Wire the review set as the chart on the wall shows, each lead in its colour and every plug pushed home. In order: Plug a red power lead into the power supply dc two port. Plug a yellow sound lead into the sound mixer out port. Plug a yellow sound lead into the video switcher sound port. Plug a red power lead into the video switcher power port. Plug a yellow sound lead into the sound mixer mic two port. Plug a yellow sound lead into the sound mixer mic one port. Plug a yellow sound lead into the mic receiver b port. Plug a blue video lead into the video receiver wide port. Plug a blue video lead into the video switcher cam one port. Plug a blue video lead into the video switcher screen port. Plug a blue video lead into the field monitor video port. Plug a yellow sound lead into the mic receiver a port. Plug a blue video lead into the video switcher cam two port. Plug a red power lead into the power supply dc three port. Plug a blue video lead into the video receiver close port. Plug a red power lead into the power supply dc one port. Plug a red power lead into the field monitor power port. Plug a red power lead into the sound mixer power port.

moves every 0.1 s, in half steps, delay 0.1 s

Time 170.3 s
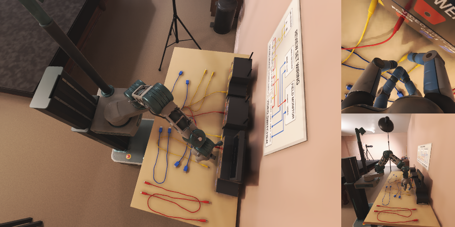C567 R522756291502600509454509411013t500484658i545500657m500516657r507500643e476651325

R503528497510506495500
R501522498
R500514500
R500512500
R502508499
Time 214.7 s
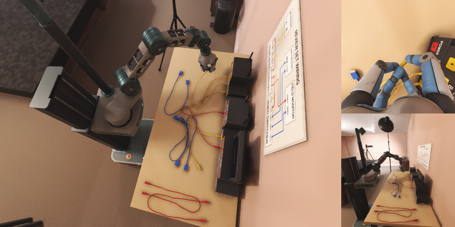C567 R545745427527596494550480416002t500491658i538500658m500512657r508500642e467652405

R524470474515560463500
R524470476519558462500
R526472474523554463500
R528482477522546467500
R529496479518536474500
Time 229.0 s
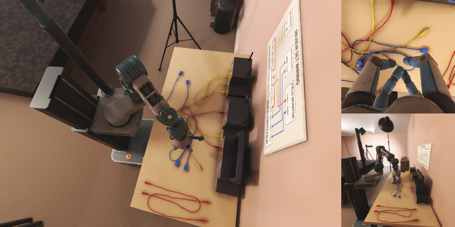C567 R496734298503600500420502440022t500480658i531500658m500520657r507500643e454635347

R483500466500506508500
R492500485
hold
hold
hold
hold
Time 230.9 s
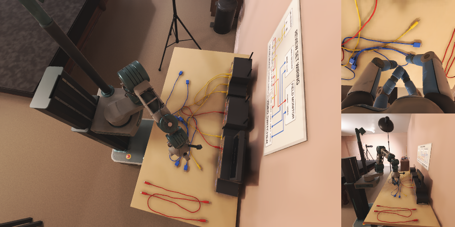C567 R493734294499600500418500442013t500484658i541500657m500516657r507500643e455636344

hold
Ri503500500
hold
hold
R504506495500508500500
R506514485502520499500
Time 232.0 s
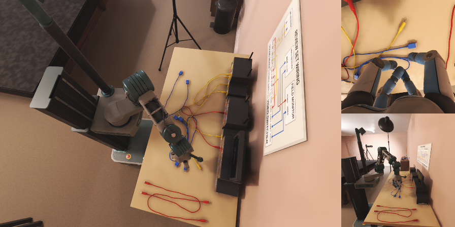C567 R497742285500600505402501480013t500484658i547500658m500516657r507500643e462642331

R520538460504556501500
R514530473502542501500
R509520482502526501500
R505510491501512498500
R501504496501504498500
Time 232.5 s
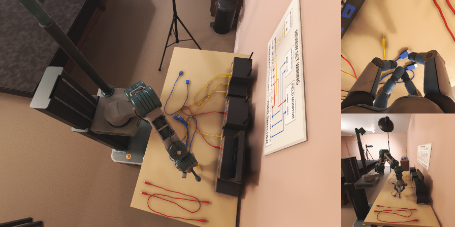C567 R502750277501600508402499520013t500484658i547500658m500516657r507500643e466647322

hold
hold
hold
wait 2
R499514504
R498528506498500501500
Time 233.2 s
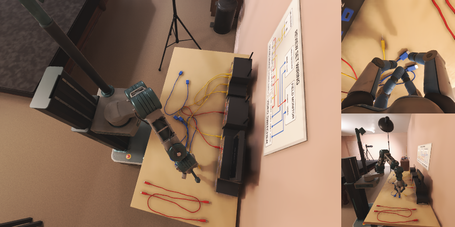C567 R502751277502600508402500520013t500484658i547500658m500516657r507500643e466647321

R498536506
R499534504
R499526502
R500520500
R500514500
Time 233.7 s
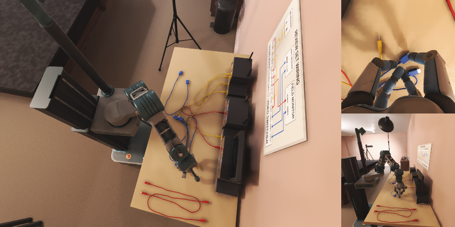C567 R501759278501600507402499520013t500484658i547500658m500516657r507500643e468650320

R499510498
R499508496
R499506496
Ri501500500
R500502500i502500500
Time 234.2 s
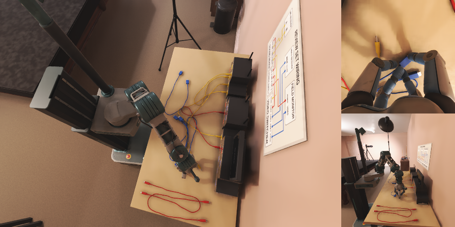C567 R501761277501600507402500520013t500484658i547500657m500516657r507500643e468651319

hold
hold
Ri500500501
Rt500505500i499500500m500496499
Ri498500500
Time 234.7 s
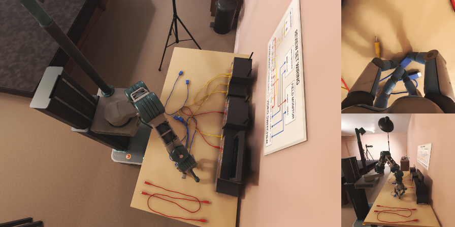C567 R501761277501600507402500520013t500484658i549500658m500516657r507500643e468651319

Rt500506500i497500500m500496500
Ri496500499m500496499
Rm500495498
Rt500503498m500494498
Rt500504498
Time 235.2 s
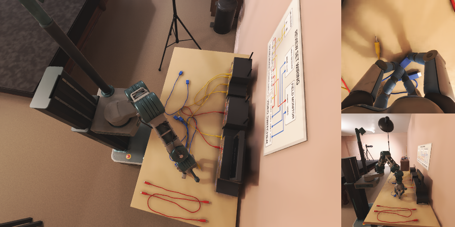C567 R501761277501600507402500520003t500490658i546500657m500511657r507500643e468651319

Rt500504497i498500500
Rt500505497i499500501m500494498
Rt500506496i500500501m500492496
Rt500507496
R500502500
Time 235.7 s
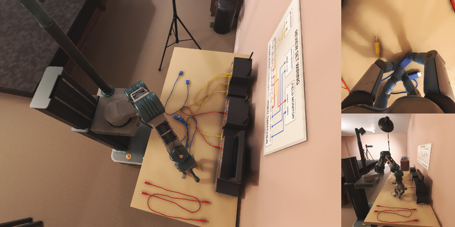C567 R501761277501600507402500520002t500490657i547500658m500510657r508500642e468651319

hold
R500498500
R500494500
R500484500t500501501i500500499m500493497
R500472500t500502501m500492496e492492514
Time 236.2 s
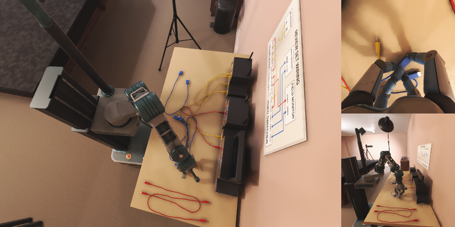C567 R501760277501600507402500520002t500489658i547500658m500510657r508500642e468650319

R500466500t500503500
R500468500t500505498
R500480500t500506497
R500492500t500505496
R500498500
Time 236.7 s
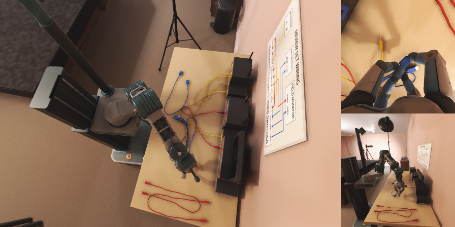C567 R501754278501600507402500520002t500490659i547500657m500510657r508500642e466648322

hold
hold
hold
Rt500502500i497500502
Rt500503500
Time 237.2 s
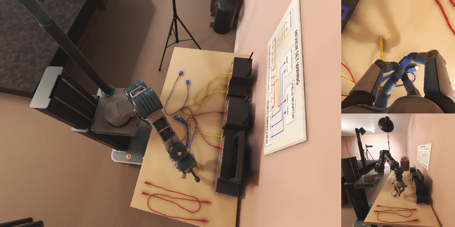C567 R501753277501600507402500520002t500489658i547500657m500510657r508500642e466648322

Rt500505499i496500501
Rt500506497i494500500
Rt500507496i494500500
Ri493500500
hold
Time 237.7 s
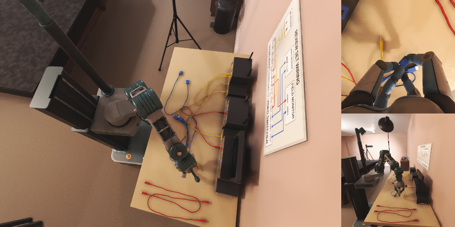C567 R501753277501600507402500520002t500490658i540500659m500510657r508500642e466648322

hold
hold
Rt500501499i492500499
Rt500502498i491500498
Rt500503497i491500498
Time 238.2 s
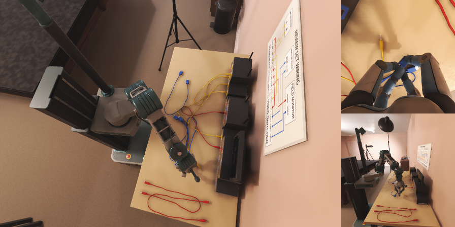C567 R501753277501600507402500520002t500489658i535500659m500510657r508500642e466648322

Rt500505497
Rt500506496i491500497m500492496
Rt500508497i495500498
hold
hold
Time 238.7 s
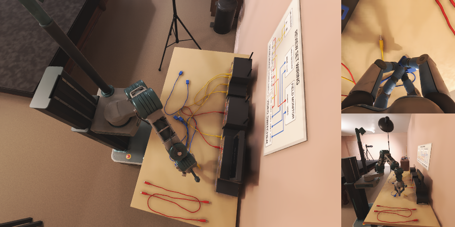C567 R501753277501600507402500520002t500490658i526500656m500510657r508500642e466648322

hold
R505494510499496496500t500501500i508500503m500492496
R512490524498488493500i509500503
R520482545495476488500t500502499i509500503
R530478563492466485500t500504498i502500501
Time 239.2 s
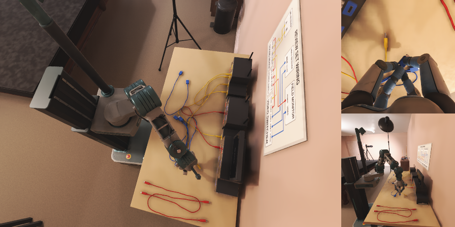C567 R504752282505600506401505511002t500489659i533500658m500510657r508500642e465646326

R539476582489458480500t500505496i498500499
R545476594488450478500
R548478601484446477500
R549482602481446478500
R548482601479448479500
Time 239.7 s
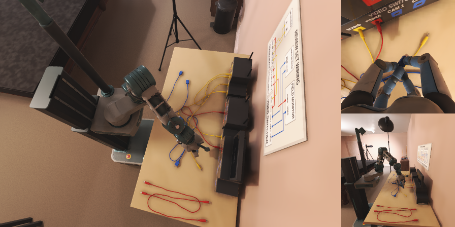C567 R516746306524597499409522466002t500489657i532500658m500510657r508500642e459639346

R549480602477448479500
R548478601475448478500
R548478601475450480500e472494567
R548478601472452481500e472500567
R548476601468452482500e478498562
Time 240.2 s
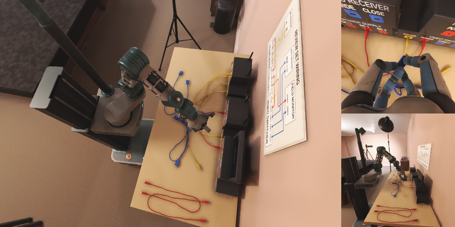C567 R529740333543590492439523424002t500489657i531500658m500510657r508500642e452636364

R548478599466452482500e484496556
R549482596467456484500e492500550
R547492582471464485500e503508540
R544504565476472489500
R538516540483480493500
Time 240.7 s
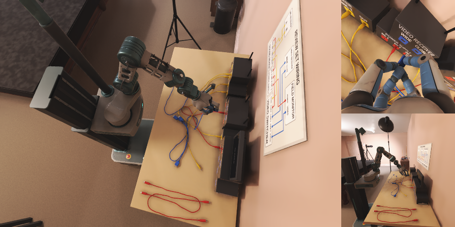C567 R542737355558580487473504404002t500489657i531500658m500510657r508500642e451637376

R532522520491488495500
R521520506
R513516500
R506508500498500499500
hold
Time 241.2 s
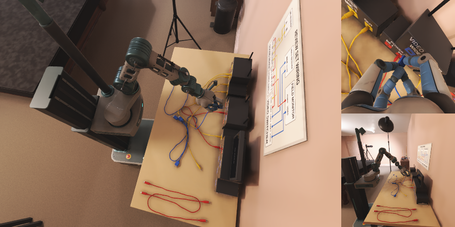C567 R547741358560579487478500402002t500489657i531500658m500510657r508500642e457640376

R500500500
hold
hold
hold
hold
hold
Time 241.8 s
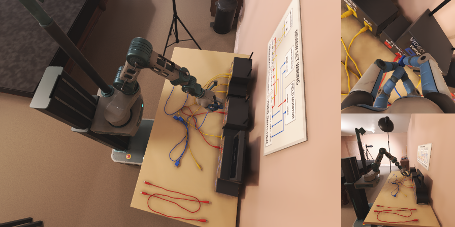C567 R547741358560579486478500402002t500489657i531500658m500510657r508500642e457640376

hold
R504498499496500499500
R507498498492500498500
R509498498492500498500
R509500496494500500500
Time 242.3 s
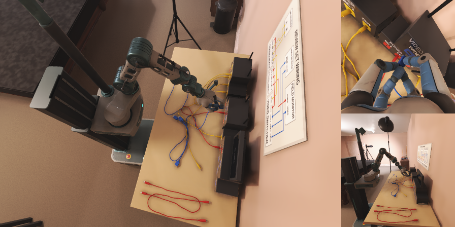C567 R549741357561577483478496402002t500489657i531500658m500510657r508500642e458641377

hold
hold
R500498500
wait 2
R502500501
R504500499
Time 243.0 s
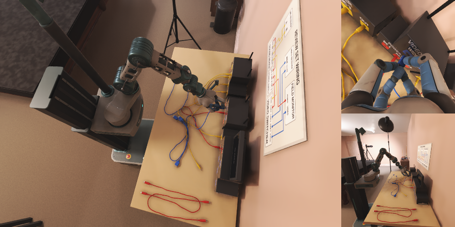C567 R550741357561577482478495403002t500489657i531500658m500510657r508500642e458641378

R507500498
R507500498
R506498500
R504498499
R505498497
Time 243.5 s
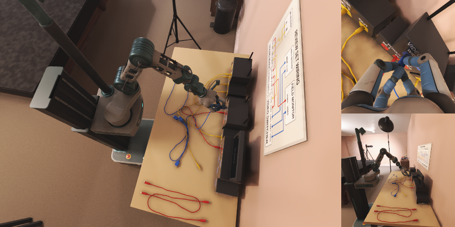C567 R551741357561577482478494403002t500489657i531500657m500510657r508500642e459641378

hold
hold
R501500498499500498500
R498500499
R496500499498498499500
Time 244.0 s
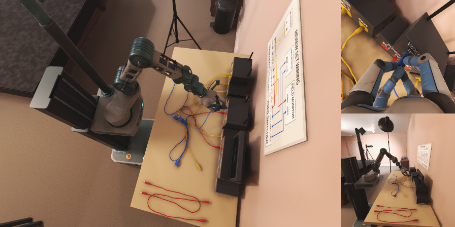C567 R551741357561577482478494403002t500489657i531500657m500510657r508500642e459641378

R494502500498498501500
hold
hold
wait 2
R502500499
R504500499
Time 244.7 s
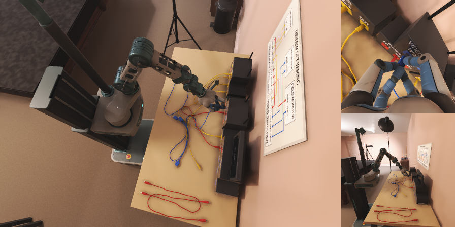C567 R550741357561577481479493402002t500489657i531500657m500510657r508500642e459641378

R507500498
R507500498
R507500498
hold
R505498497500502500500t500501501i499500500m500495497
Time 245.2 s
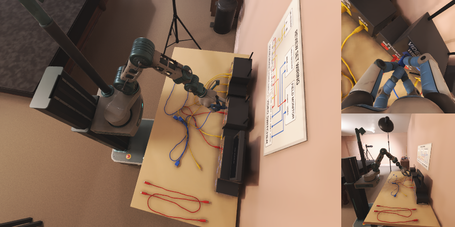C567 R551741357561577482479493402002t500489657i531500657m500510657r508500642e460642378

Rt500503501m500492496
Rt500505500i498500500
Rt500506499
R502498499t500506497i497500500
R498498499501502498500t500506496
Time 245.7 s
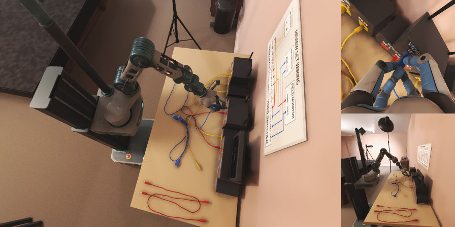C567 R551741357560577481479493403002t500490659i531500658m500510657r508500642e460642378

R496500501501504498500
R493500502500504500500t500501499i501500500m500494497
Rt500501498i502500500m500492496
hold
Rt500502497
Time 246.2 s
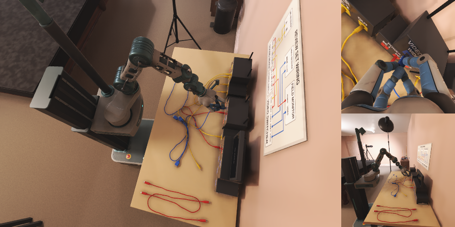C567 R550741357560577480477493403002t500488658i530500658m500510657r508500642e459641379

Rt500505497m500492496
Rt500507497
R501500498
R503500497
R505500497
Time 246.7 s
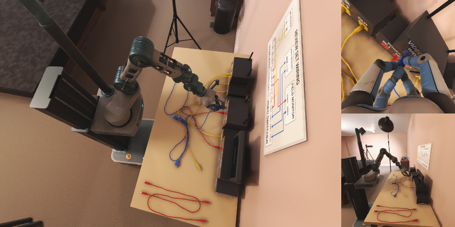C567 R550741357560577480477493403002t500489657i531500658m500510657r508500642e459642378

R506500500
R506500500
R507500498
Rt500502500m500494497
Rt500503500m500492496
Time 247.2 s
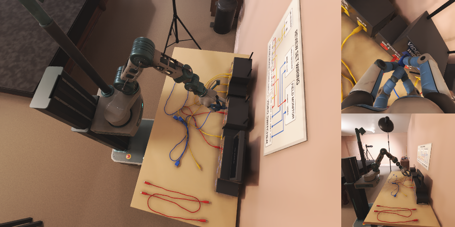C567 R551741357560577480477493403002t500489658i531500658m500510657r508500642e460642378

Rt500505500i499500500
Rt500506499
Rt500507497
Rt500505496i499500499
R503498497503500497500
